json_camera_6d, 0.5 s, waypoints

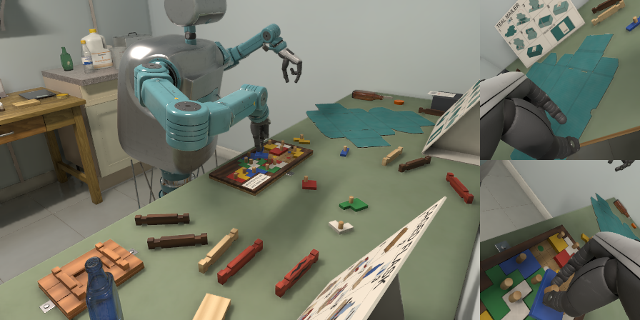R 67 -46 1124, 2 90 43, 39 -40 83, 1, tips 15 35 125, 16 58 125, 6 44 70. L 234 -362 1512, 3 90 43, -95 -12 30, 12, tips 15 -27 125, 15 -66 126, 6 -44 74. Base. Camera 1310, -3 -90 -43
{"right": {"position": [0.067, -0.046, 1.124], "rotation": [-0.922, -0.149, 0.358, 0.388, -0.402, 0.830], "gripper": 0.001, "thumb": [0.015, 0.035, 0.125], "index": [0.016, 0.058, 0.125], "middle": [0.006, 0.044, 0.070]}, "left": {"position": [0.234, -0.362, 1.512], "rotation": [-0.322, 0.419, -0.849, -0.946, -0.118, 0.301], "gripper": 0.012, "thumb": [0.015, -0.027, 0.125], "index": [0.015, -0.066, 0.126], "middle": [0.006, -0.044, 0.074]}, "base": [0.000, 0.000, 0.000]}

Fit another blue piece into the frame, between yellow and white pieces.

{"right": {"position": [0.157, -0.080, 1.199], "rotation": [-0.728, -0.274, 0.629, 0.685, -0.334, 0.648], "gripper": 0.000, "thumb": [0.016, 0.039, 0.124], "index": [0.017, 0.053, 0.124], "middle": [0.006, 0.043, 0.069]}, "left": {"position": [0.234, -0.361, 1.511], "rotation": [-0.322, 0.418, -0.850, -0.946, -0.118, 0.301], "gripper": 0.013, "thumb": [0.015, -0.027, 0.125], "index": [0.015, -0.066, 0.125], "middle": [0.007, -0.044, 0.075]}, "base": [0.000, 0.000, 0.000]}
